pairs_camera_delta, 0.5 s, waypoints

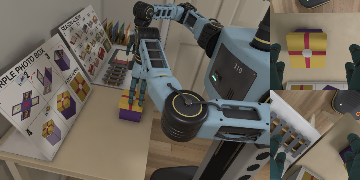R 13 -154 956, -10 78 61, 55 56 -62, 111, tips 18 -64 131, 19 64 132, -19 64 132, -19 -64 132. L 14 4 773, -11 78 62, -19 59 -78, 112, tips 19 67 131, 19 -66 131, -19 -66 131, -19 66 131. Base. Camera 623, 10 -79 -61

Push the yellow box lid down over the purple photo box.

R: position x=+0 y=+0 z=+0 rotation rx=+0.1 ry=+0.0 rz=+0.0 grip=+1 thumb thumb_x=+0 thumb_y=+0 thumb_z=+0 index index_x=+0 index_y=+0 index_z=+0 middle middle_x=+0 middle_y=+0 middle_z=+0 ring ring_x=+0 ring_y=-1 ring_z=+0 | L: position x=+17 y=+2 z=-31 rotation rx=-0.3 ry=+0.2 rz=-0.4 thumb thumb_x=+0 thumb_y=+0 thumb_z=+0 index index_x=+0 index_y=-1 index_z=+0 middle middle_x=+0 middle_y=-1 middle_z=+0 ring ring_x=+0 ring_y=+0 ring_z=+0 | base forward=+0 left=+0 turn_left=+0.0
